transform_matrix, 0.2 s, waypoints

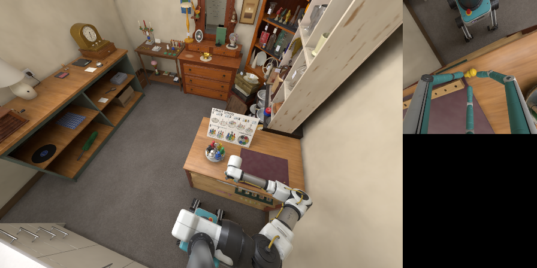R 420 -105 859, 1 -16 -99, 79 61 -9, 38, tips 0 -25 199, 22 13 200, -22 12 199. Base. Camera 46 18 1956, 51 20 -84, 37 -93 0
matrix: -0.619 0.785 0.014 0.420 0.775 0.613 -0.156 -0.105 -0.131 -0.086 -0.988 0.859; gripper: 0.038; thumb: 0.000 -0.025 0.199; index: 0.022 0.013 0.200; middle: -0.022 0.012 0.199
base: 0.000 0.000 0.000

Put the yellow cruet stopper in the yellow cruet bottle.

matrix: -0.616 0.788 0.019 0.420 0.776 0.611 -0.158 -0.105 -0.136 -0.082 -0.987 0.846; middle: -0.022 0.013 0.199
